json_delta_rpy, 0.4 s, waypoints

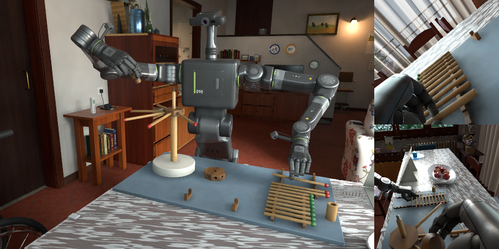R 490 -199 410, -51 39 -76, 53 84 8, 30, tips 15 25 125, 23 69 125, 6 69 125, -10 43 56, -22 42 51. L 453 403 40, 35 -4 -94, -93 11 -35, 0, tips 18 -36 106, 19 -56 108, 7 -43 66, -10 -40 59, -21 -40 53. Base. Camera 1423 279 476, -93 -27 -24, -28 96 1

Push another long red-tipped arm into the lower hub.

{"right": {"position": {"x": -0.7, "y": -0.6, "z": 0.3}, "rotation": {"roll": 0.0, "pitch": -0.1, "yaw": 0.0}, "grip": 0.16, "thumb": {"thumb_x": 0.3, "thumb_y": 12.1, "thumb_z": -2.4}, "index": {"index_x": -1.0, "index_y": -5.3, "index_z": -1.2}, "middle": {"middle_x": -0.1, "middle_y": -5.8, "middle_z": -1.9}, "ring": {"ring_x": -0.1, "ring_y": -0.6, "ring_z": 0.2}, "little": {"little_x": 0.4, "little_y": 0.0, "little_z": 0.0}}, "left": {"position": {"x": -5.9, "y": -78.3, "z": 79.4}, "rotation": {"roll": -0.6, "pitch": 2.7, "yaw": -0.1}, "thumb": {"thumb_x": 0.4, "thumb_y": -4.4, "thumb_z": -2.0}, "index": {"index_x": 1.0, "index_y": 5.5, "index_z": -2.7}, "middle": {"middle_x": 0.0, "middle_y": -1.0, "middle_z": -2.6}, "ring": {"ring_x": 0.0, "ring_y": -1.2, "ring_z": -2.4}, "little": {"little_x": 0.1, "little_y": -0.8, "little_z": -1.4}}, "base": {"forward": 0.0, "left": -0.1, "turn_left": 0.0}}
